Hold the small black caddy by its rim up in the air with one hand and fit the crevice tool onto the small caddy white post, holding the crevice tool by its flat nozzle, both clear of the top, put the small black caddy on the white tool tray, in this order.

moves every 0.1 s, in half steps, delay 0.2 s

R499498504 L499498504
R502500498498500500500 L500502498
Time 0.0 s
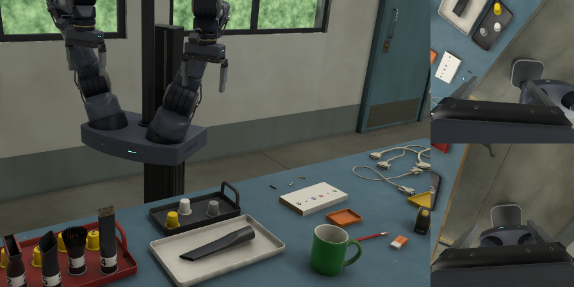C522 R405579591500600500410500543110e368535659 L497581564500600500410500543110e503532641

R510502489496498497492 L502510488498502502495
R520508475491496493500 L504524470493504505500
R531512456485496490492 L509536453491508507493
R539516441480494487500 L514548435489510508500
R549520429476492482493 L514560421484512510494
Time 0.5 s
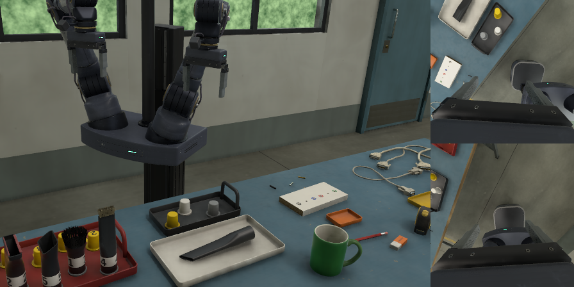C522 R408581587504600495409505541095e368535657 L497585559497600497411499545099e503532639

R552520425474492482500 L514562417484512512500
R552520423474492482492 L515564415484512512495
R552518423474492482500 L517564414482512511500
R552518425474492482492 L515562415482512511494
R554518423473490480500 L515562413484512512500
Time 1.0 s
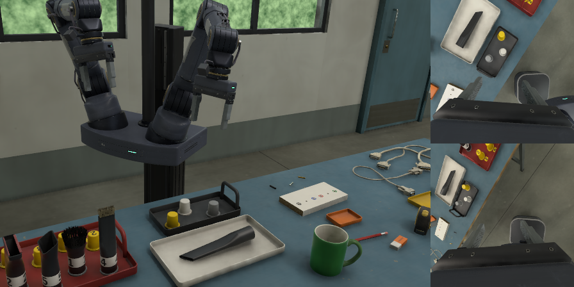C522 R422587566520595476409527531079e370539649 L502602537486598486416496555088e501534624

R552518425474490482492 L515562415484512512495
R550518423474492482500 L515564415482512511500
R552518425472492482492 L515562415482512511494
R551516427472492482500 L514560417484512512500
R551514427475492480493 L514560417484512512494
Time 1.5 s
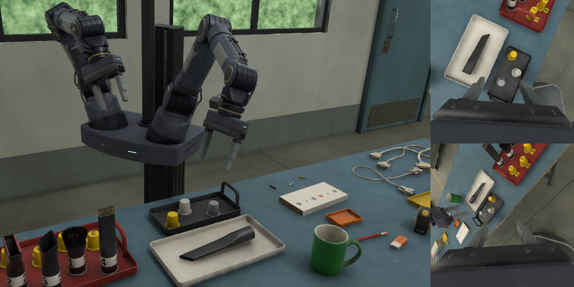C522 R437592544538582457413548515056e373545638 L506620512473593474424496565071e503544604

R549516427475492480500 L512560417484512514500
R550516425474492482494 L512560417482512513496
R547514430476492484500 L514556423484512512500
R541512441478494485500 L512548431487510508500
R529508456482496487500 L508536449489508506500
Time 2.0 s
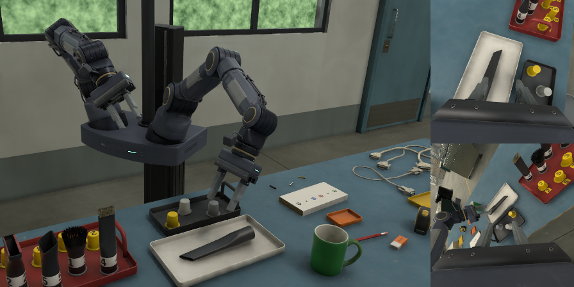C522 R450597525553565445422562497042e377557625 L510636491461585466432498573061e511565584

R518504472489496492500 L503522468491504505500
R508500487495498495500 L502510486495502503500
R502498498496500497497
R499498504498500500497
R497498504500500500497
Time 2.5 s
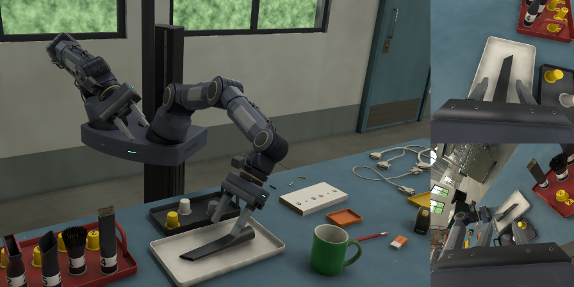C522 R458599514561552440428568486042e380567617 L513645478453580462437500577061e513586574

R498498502500500500497
hold
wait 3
R499496506
L497494506
R499496506
